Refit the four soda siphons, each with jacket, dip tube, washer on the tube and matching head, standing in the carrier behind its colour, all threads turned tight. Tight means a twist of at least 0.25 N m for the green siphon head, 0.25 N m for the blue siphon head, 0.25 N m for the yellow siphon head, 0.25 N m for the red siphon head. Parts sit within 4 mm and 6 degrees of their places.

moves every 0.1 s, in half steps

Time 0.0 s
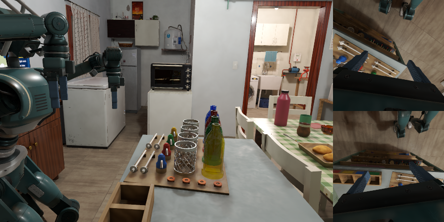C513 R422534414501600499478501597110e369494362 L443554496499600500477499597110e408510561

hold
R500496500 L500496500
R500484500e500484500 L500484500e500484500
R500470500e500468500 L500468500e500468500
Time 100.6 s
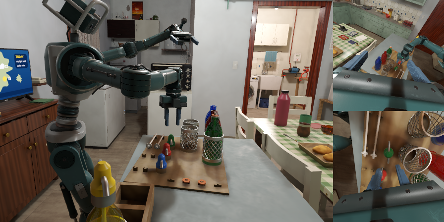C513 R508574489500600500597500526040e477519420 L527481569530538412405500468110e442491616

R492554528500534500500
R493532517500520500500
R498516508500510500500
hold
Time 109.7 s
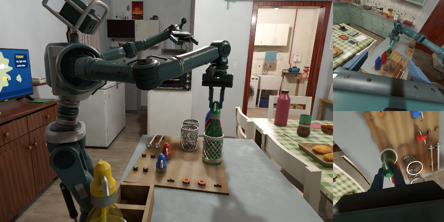C513 R549546463500600500409500542026e485514430 L527481569530537412405500468110e442491615

R500502500500568500500
R500500500500526500500
hold
hold
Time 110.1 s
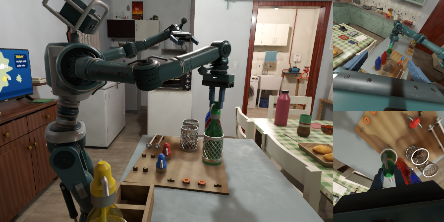C513 R549546463500600500427500568026e485514430 L527481569530537412405500468110e442491615

R500502500500500500510
hold
hold
hold
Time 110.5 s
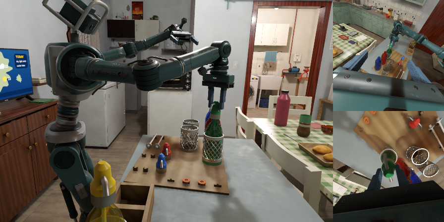C513 R549547463500600500427500568036e485514430 L527481569530537412405500468110e442491615

R500494500500496500500
R500470500500480500500
R500450500500460500500
R500460500500430500500e502472505
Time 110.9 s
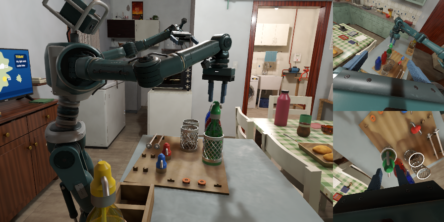C513 R549541463500600500417500555036e486511431 L527481569530537412405500468110e442491615

R500486500500404500500e497478496
R501500498500394500500
R500504500500390500500
R500502500500390500500
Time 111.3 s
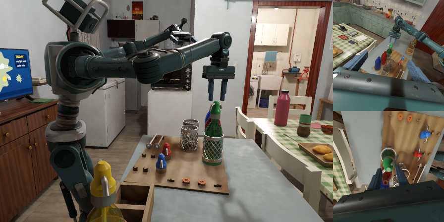C513 R549539463500600500404500472036e486509431 L527481569530538412405500468110e442491616

R500498500500390500500
R501500498500390500500
R501500498500390500500
R500500500500390500500
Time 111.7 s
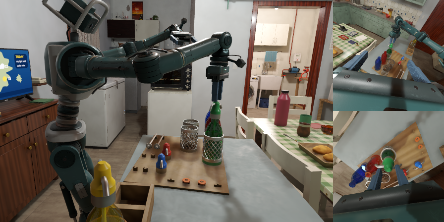C513 R549539463500600500456500410036e485508431 L527481569530538412405500468110e442491616

R500500500500392500500
R500500500500392500500
R500500500500390500500
R500500500500392500500
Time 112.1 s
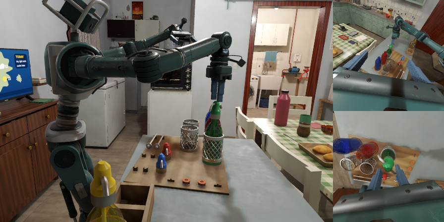C513 R549539463500600500536500407036e485508430 L527481569530537412405500468110e442491616

R500500500500390500500
R500500500500390500500
R500500500500392500500
R500500500502390501500
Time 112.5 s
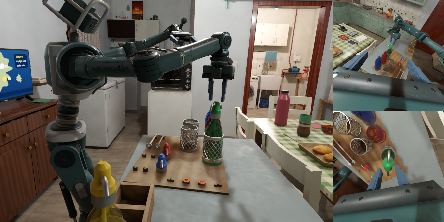C513 R549539463501600500589499455036e485508430 L527481569530537412405500468110e442491616

R500500500501392503500
R500500500500392500500
R499500502500392500500
R500500500500392500500
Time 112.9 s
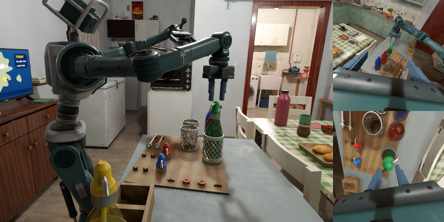C513 R549539463500600500590500544036e485507430 L527481569530537412405500468110e442491616

R500500500500390500500
R500500500500390500500
R500500500500388500500
R500500500500392500500
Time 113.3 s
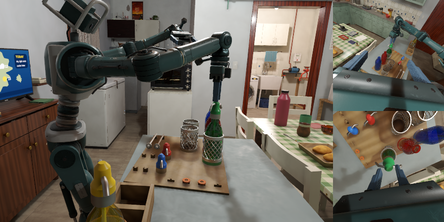C513 R549539463500600500527500596036e485507430 L527481569530537412405500468110e442491616

R500506500500396500500
R500528500500416500500
R500550500499444502479
R500538500500472500500
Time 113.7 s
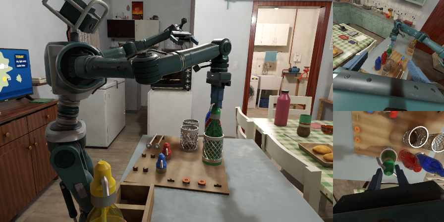C513 R549546463500600500474500596031e485509429 L527481569530538412405500468110e442491616

hold
hold
R500500500500508500500
R500506500500550500500
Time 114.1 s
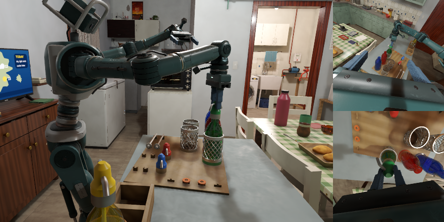C513 R549546463500600500479500598026e484510429 L527481569530537412405500468110e442491616

R500514500500594500500e499500497 Le498500499
R500514500500612500500
R501514498501618503500
R501514498501618503500
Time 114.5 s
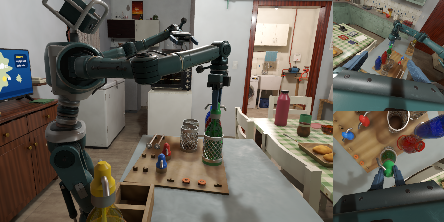C513 R549546463500600500549500587026e485509429 L527481569530537412405500468110e442491616

R500514500500618500500
R500514500500618500500
R500514500500618500500
R500514500500618500500
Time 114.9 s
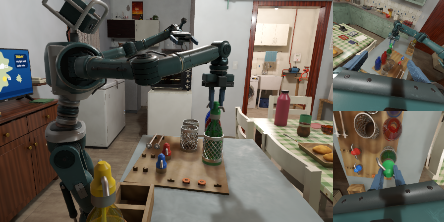C513 R549547463500600500598500518026e485510429 L527481569530537412405500468110e442491616

R501514498500618500500
R501514498500618500500
R500514500500618500500
R500514500500620500500e499500497 Le501500498
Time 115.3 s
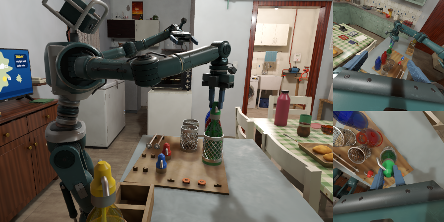C513 R549547463501600500569500427026e485511429 L527481569530537412405500468110e442491616

R501514498499620502500
R501514498499618502500
R500514500499618502500
R501514498499618502500
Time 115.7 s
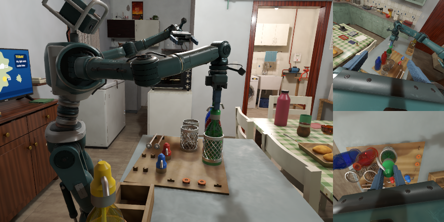C513 R549547463501600500486500401026e484511429 L527481569530537412405500468110e442491616

R500514500499618502500
R500514500499618502500
R501514498499618502500
R501514498499616502500
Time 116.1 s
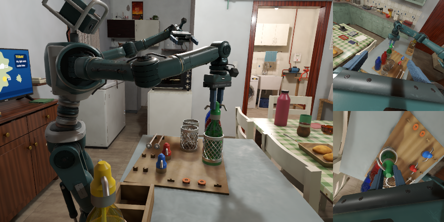C513 R549547463501600500421500438026e485512429 L527481569530537412405500468110e442491616

R500514500499618502500
R500514500499618502500
R501514498500618500500
R501508498500620500500e499500497
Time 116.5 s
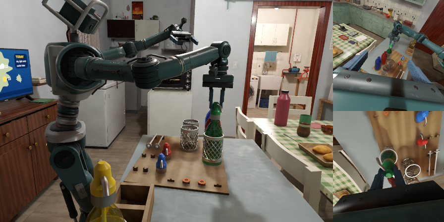C513 R549547463500600500405500532026e485513430 L527481569530537412405500468110e442491616

R501504498500610500500
R500502500500568500500
R500502500500526500500
hold
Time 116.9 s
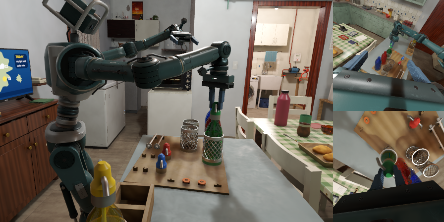C513 R549547463500600500427500568026e485512429 L527481569530537412405500468110e442491616

hold
R500502500500500500510
hold
hold
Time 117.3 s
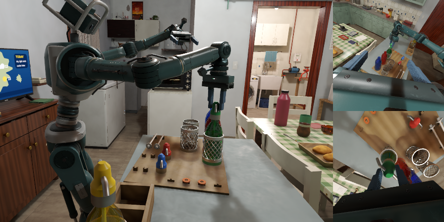C513 R549547463500600500427500568036e485512429 L527481569530537412405500468110e442491616

hold
R500494500500496500500
R501470498500480500500
R500450500500460500500
R499462502500428500500
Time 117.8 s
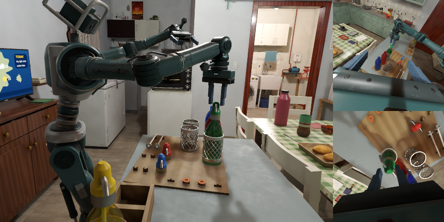C513 R549541463500600500417500556036e485510430 L527481569530537412405500468110e442491616

R500486500500400500500
R501500498499388502500
R501502498499384502500
R500500500500384500500
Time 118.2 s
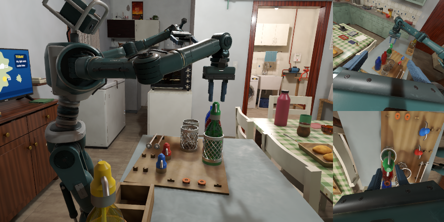C513 R549540463500600500402500478036e486509431 L527481569530538412405500468110e442491616

R500500500500386500500
R500500500500384500500
R502500501502384501500
R500500500502386501500
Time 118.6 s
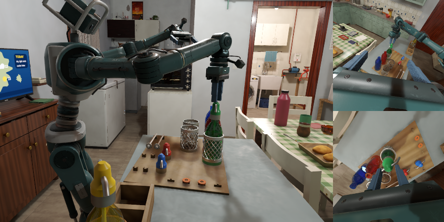C513 R549540463500600500453500412036e486509431 L527481569530537412405500468110e442491616

R500500500500384500500
R500500500500386500500
R500500500500386500500
R500500500502384501500
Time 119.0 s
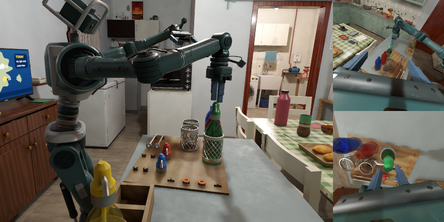C513 R549540463500600500527500404036e485508431 L527481569530537412405500468110e442491616

R500500500502386501500
R500500500500386500500e496490495
R500500500500384500500
R500500500500384500500
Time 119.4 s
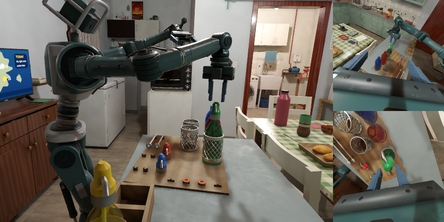C513 R549540463500600500591500458036e485507430 L527481569530537412405500468110e442491616

R499506502500390500500
R500528500502412501500
R500550500502442501479
R500538500500472500500
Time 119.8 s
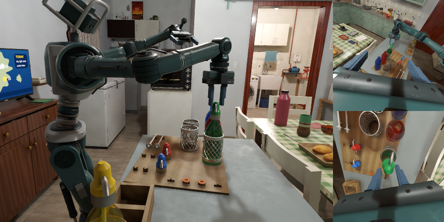C513 R549544463500600500596500529036e485509429 L527481569530537412405500468110e442491616

hold
hold
R500502500500508500500
R500508500500548500500
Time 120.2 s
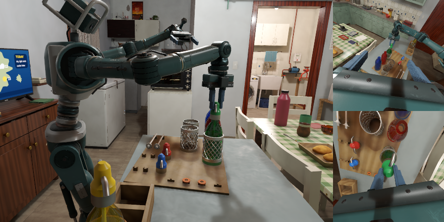C513 R549547463500600500594500535026e484510429 L527481569530537412405500468110e442491616

R500514500500590500500
R500516500500608500500
R500516500500612500500
R500516500499614502500
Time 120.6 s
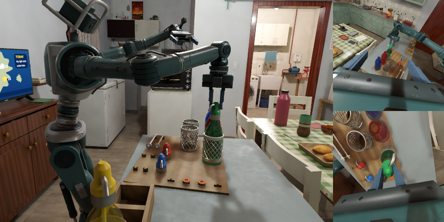C513 R549547463501600500592500462026e484510429 L527481569530537412405500468110e442491616

R500516500499614502500
R500516500499614502500
R501516498499614502500
R501516498499614502500
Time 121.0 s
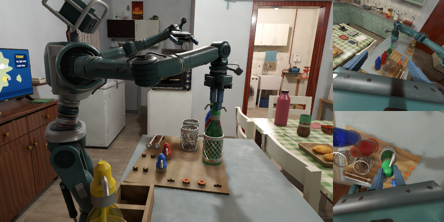C513 R548547463501600500533500405026e484511429 L527481569530537412405500468110e442491616

R501516498499616502500
R501516498499616502500
R501516498499614502500e501500498
R501516498499612502500
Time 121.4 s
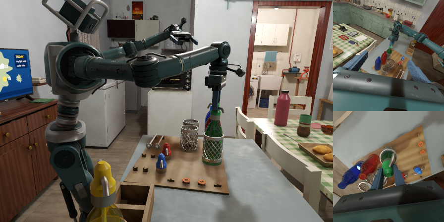C513 R548547463501600500450500413026e485511429 L527481569530537412405500468110e442491616

R501516498499614502500
R501516498499614502500
R501516498500614500500
R501516498500614500500
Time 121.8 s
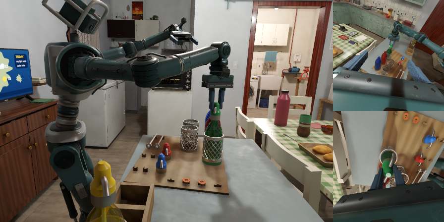C513 R549547463501600500405500470026e485512429 L527481569530537412405500468110e442491616

R501514498499614502500
R501510498499616502500
R501504498499606502500
R501504498499566502500
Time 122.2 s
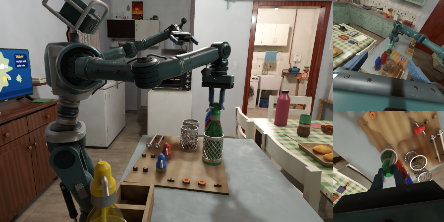C513 R549547463500600500414500552026e485513430 L527481569530537412405500468110e442491616

R498504499500524500500
hold
hold
R501504498499500502510
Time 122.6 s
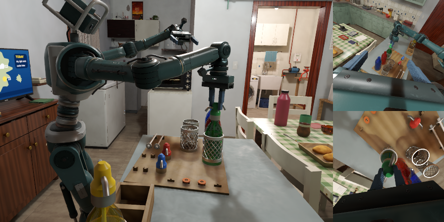C513 R549547463501600500426500567026e485513429 L527481569530537412405500468110e442491616

hold
hold
hold
R499494502500498500500
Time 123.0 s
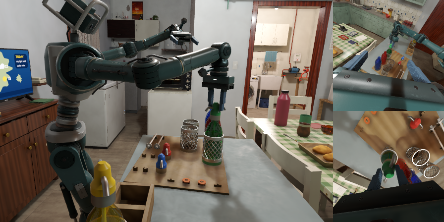C513 R549548463500600499426500567036e485513430 L527481569530537412405500468110e442491616

R500470500500482500500
R502448501500458500500
R500460500502426501500
R500486500502400501500
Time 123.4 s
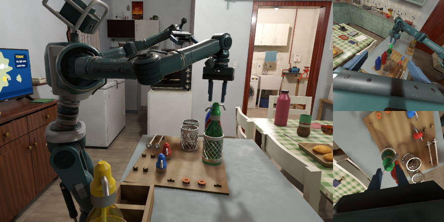C513 R549540463500600500405500531036e486510431 L527481569530537412405500468110e442491616

R500500500500388500500
R500502500500384500500
R500500500500384500500
R500500500500384500500
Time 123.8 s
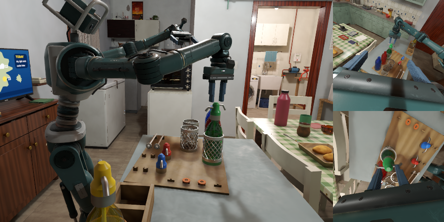C513 R549540463500600500415500447036e486509431 L527481569530537412405500468110e442491616

R500500500500382500500
R501500498500382500500e496492495
R501500498502384501500
R500500500502384501500
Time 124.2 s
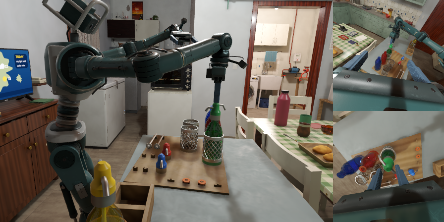C513 R549540463500600500486500401036e485508430 L527481569530537412405500468110e442491616

R499502502500384500500
R500500500500382500500
R500500500500382500500
R500500500502384501500
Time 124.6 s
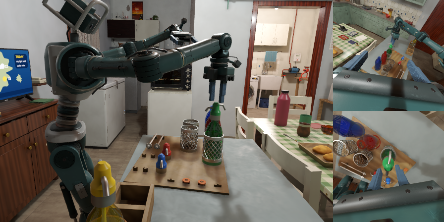C513 R549540463500600500568500427036e485508430 L527481569530537412405500468110e442491616

R500500500502386501500
R500500500500384500500
R500500500500382500500
R500500500500386500500
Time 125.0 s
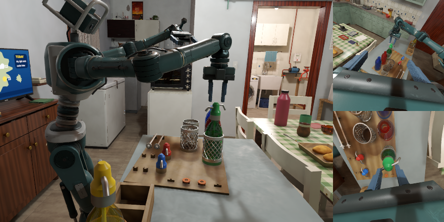C513 R549540463500600500600500506036e485508430 L527481569530537412405500468110e442491616

R500500500500384500500
R500500500500384500500
R500500500502384501500
R500506500502388501500
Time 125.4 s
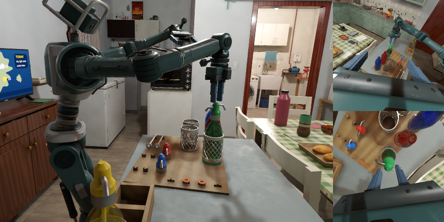C513 R549540463500600500560500580036e485507430 L527481569530537412405500468110e442491616

R500528500500414500500
R500550500500442500479
R500538500500472500500
R500512500500492500500
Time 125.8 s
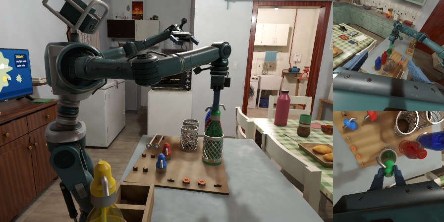C513 R549548463500600500527500596027e484510429 L528481569530538412405500468110e442491616

hold
R500500500500508500500
R500508500500548500500
R500516500500590500500e499502497
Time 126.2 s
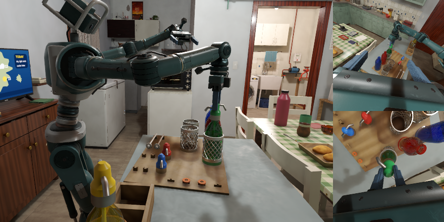C513 R549548463500600500550500587026e484510429 L527481569530537412405500468110e442491616

R500518500500608500500e498502495
R500518500499610502500e497506496
R500518500499612502500e499508497
R500518500500614500500e499508497
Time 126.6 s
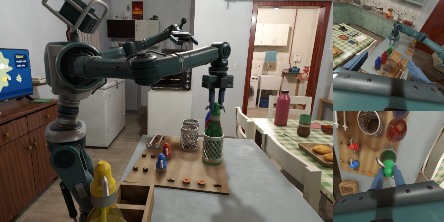C513 R549548463501600500598499522026e484510429 L527481569530537412405500468110e442491616

R500518500500614500500e499508497
R500518500500612500500e499506497
R500518500500614500500
R500518500500612500500
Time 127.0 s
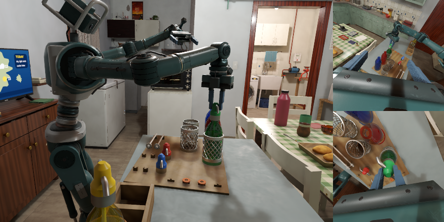C513 R548548463501600500587499451026e484510429 L527481569530537412405500468110e442491616

R503518499499614502500
R503518499499612502500
R500518500499612502500
R501520498500610500500
